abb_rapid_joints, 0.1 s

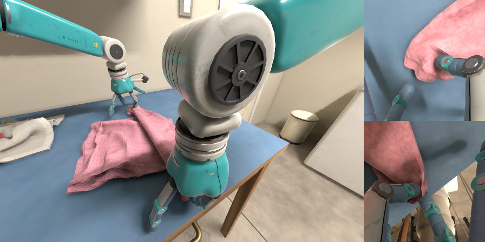R joints 89 20 -98 114 77 -68 -100, 280 -12 26, 0 0 -100, -83 -56 0, 0, tips 0 -15 121, 81 0 120, 0 -2 122, -76 0 122. L joints 80 36 -90 52 -91 61 -81, 644 258 36, 22 3 -97, -41 -90 -12, 40, tips 0 26 123, 96 0 109, 0 -27 122, -95 0 109. Torso joints 439. Base. Head 3 32. Camera 167 5 254, 85 4 -52, 5 -100 0
T_ROB_R: MoveAbsJ [89.0,19.9,-97.7,113.8,77.4,-67.9,-100.1], vmax, fine, tool0;
T_ROB_R: g_MoveTo 0.0;
T_ROB_R: Set_thumb [0.0,-15.4,121.1];
T_ROB_R: Set_index [81.4,0.0,119.8];
T_ROB_R: Set_middle [0.0,-2.0,121.6];
T_ROB_R: Set_ring [-75.5,0.0,121.9];
T_ROB_L: MoveAbsJ [79.7,36.1,-89.7,51.9,-90.7,61.4,-81.3], vmax, fine, tool0;
T_ROB_L: g_MoveTo 39.7;
T_ROB_L: Set_thumb [0.0,26.4,123.0];
T_ROB_L: Set_index [96.2,0.0,108.6];
T_ROB_L: Set_middle [0.0,-26.7,122.5];
T_ROB_L: Set_ring [-95.0,0.0,109.4];
Set_torso [438.8];
Set_base [0.0,0.0,0.0];
Set_head [2.8,31.6];

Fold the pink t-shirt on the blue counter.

T_ROB_R: Set_thumb [0.0,7.0,106.4];
T_ROB_R: Set_index [85.2,0.0,117.1];
T_ROB_R: Set_middle [0.0,-32.5,89.7];
T_ROB_R: Set_ring [-75.6,0.0,121.7];
T_ROB_L: MoveAbsJ [81.0,37.0,-89.4,53.3,-90.4,62.7,-78.7], vmax, fine, tool0;
T_ROB_L: g_MoveTo 38.4;
T_ROB_L: Set_thumb [0.0,25.4,123.0];
T_ROB_L: Set_index [96.8,0.0,108.7];
T_ROB_L: Set_middle [0.0,-26.4,123.3];
T_ROB_L: Set_ring [-96.6,0.0,108.0];
Set_head [2.7,31.6];
